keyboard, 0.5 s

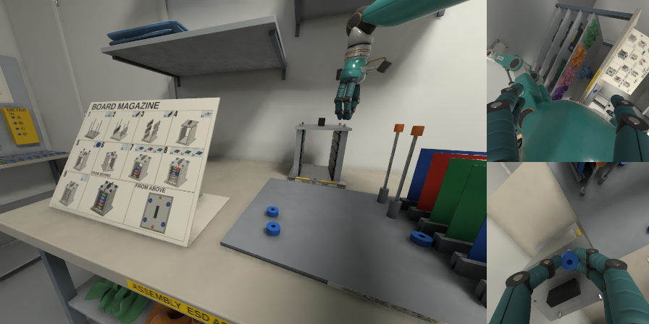R 321 -3 524, 0 100 0, -79 0 -61, 15, tips 0 -16 145, 12 16 147, -12 16 146. L -242 143 -363, 21 58 79, -25 -75 62, 126, tips 0 75 145, 12 -74 147, -12 -74 147. Base. Head -46 16. Camera 228, 0 28 96, 100 0 0

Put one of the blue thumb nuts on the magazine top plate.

R> d1 f10 x14
